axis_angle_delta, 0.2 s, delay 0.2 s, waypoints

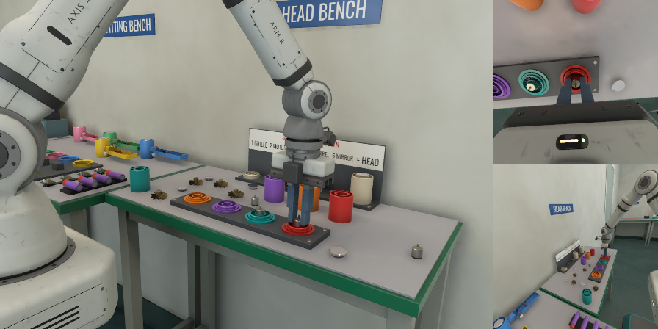R 481 -226 39, -1 0 -100, 0 -100 0, 16. Camera -137 -569 315, 77 59 -24, 61 -79 2

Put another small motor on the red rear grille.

position: 0.0 0.0 -0.1; rotation: 0.53 -0.84 -0.11 0.4; gripper: 3.0
